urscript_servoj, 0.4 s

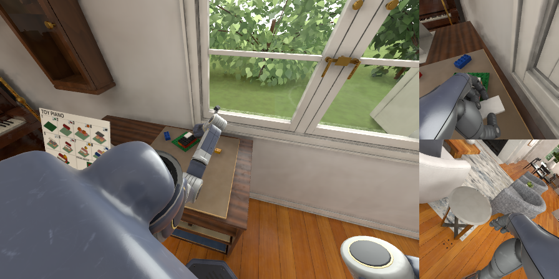R joints -13 68 42 96 -102 -115 46, 366 -418 1054, 2 -1 -100, -65 -76 -1, 96, tips 15 -12 123, 21 106 124, 4 106 125, -13 107 122, -28 104 102. L joints 39 37 -14 71 -30 -86 102, 500 584 840, 41 23 -88, 53 -85 2, 15, tips 17 -25 107, 18 -67 108, 6 -44 66, -10 -41 58, -21 -41 53. Torso joints 543. Base. Head 48 43. Camera 90 63 1410, 48 55 -68, 75 -67 0
servoj([-0.2304, 1.1945, 0.7362, 1.6793, -1.7765, -2.0034, 0.8094]) # right
rq_move(0) # right
set_thumb([0.015, -0.012, 0.123]) # right
set_index([0.021, 0.106, 0.124]) # right
set_middle([0.004, 0.106, 0.125]) # right
set_ring([-0.013, 0.107, 0.122]) # right
set_little([-0.028, 0.104, 0.102]) # right
servoj([0.6751, 0.6440, -0.2448, 1.2459, -0.5302, -1.4961, 1.7869]) # left
rq_move(214) # left
set_thumb([0.017, -0.025, 0.107]) # left
set_index([0.018, -0.067, 0.108]) # left
set_middle([0.006, -0.044, 0.066]) # left
set_ring([-0.010, -0.041, 0.058]) # left
set_little([-0.021, -0.041, 0.053]) # left
set_torso([0.543])
set_base([0.000, 0.000, 0.0000])
set_head([0.8424, 0.7504])

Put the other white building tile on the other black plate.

servoj([-0.2301, 1.1947, 0.7363, 1.6773, -1.7761, -2.0036, 0.8110]) # right
servoj([0.9346, 0.4781, -0.1763, 1.5709, -0.2880, -1.3582, 1.2291]) # left
rq_move(253) # left
set_thumb([0.017, -0.031, 0.104]) # left
set_index([0.019, -0.060, 0.105]) # left
set_middle([0.006, -0.045, 0.063]) # left
set_ring([-0.011, -0.042, 0.056]) # left
set_little([-0.021, -0.042, 0.051]) # left
set_base([0.000, 0.000, 0.0001])
set_head([0.8398, 0.7499])
